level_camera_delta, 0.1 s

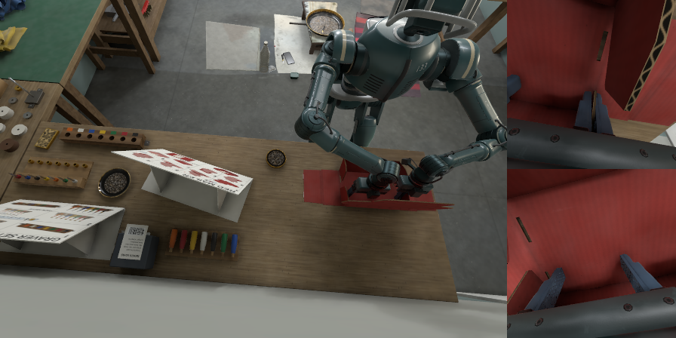R 457 891 249, 0 100 -10, 100 0 -5, 86. L 614 889 238, -3 96 -28, 100 0 -9, 3. Base. Camera 906, 2 93 37, 100 -2 0

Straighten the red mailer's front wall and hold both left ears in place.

R501478511501502500470 L500514499502499498501 B500500500
